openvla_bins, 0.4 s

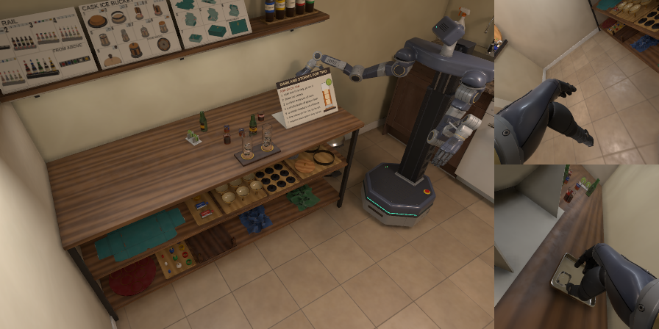R 390 -560 2477, -1 76 65, -91 26 -31, 23, tips 15 20 124, 16 73 125, 6 44 75, -10 40 66, -21 39 59. L 1059 -33 1883, 0 72 69, 82 -39 41, 96, tips 15 12 123, 21 -106 124, 4 -106 125, -13 -107 122, -28 -104 102. Base. Camera 1328, -3 -74 -67

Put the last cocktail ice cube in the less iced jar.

127 135 133 128 128 128 61 128 128 128 128 128 128 128 128 128 128 128 128 128 128 128 128 128 128 128 128 128 255 128 128 128 128 128 128 128 128 128 128 128 128 128 128 128 128 128 128
